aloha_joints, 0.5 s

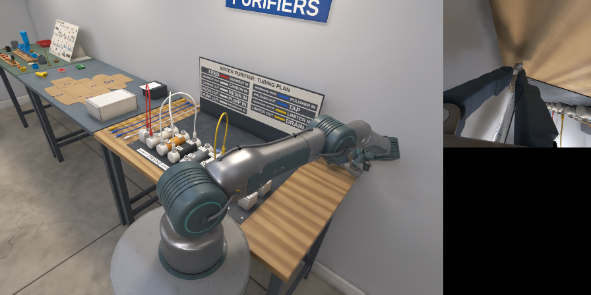R joints 3 79 40 -131 -77 56, 771 139 37, -7 74 -67, -98 -16 -9, 9. Torso joints 186. Base. Camera -139 -369 727, 46 68 -57, 84 -53 4
[0.060, 1.373, 0.692, -2.287, -1.345, 0.985, 0.10, 0.186, 0.000, 0.000, 0.000]

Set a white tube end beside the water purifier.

[0.070, 1.190, 0.916, -2.222, -1.284, 0.787, 0.00, 0.186, 0.000, 0.000, 0.000]
